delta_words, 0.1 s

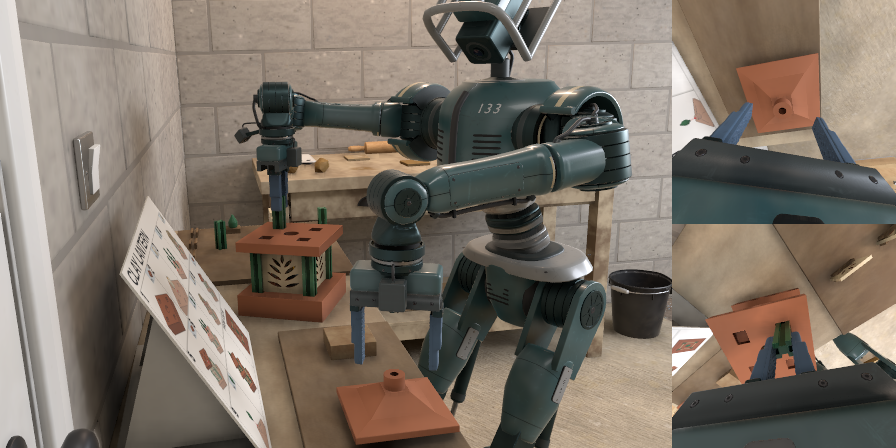R -121 282 1306, -1 100 0, 28 0 96, 22. L 68 375 789, -1 100 0, 98 1 -22, 84. Base. Camera 479, -1 24 97, 100 3 0

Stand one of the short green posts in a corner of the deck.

R down 1 tipaway 0 open 16 L right 0 B500500500
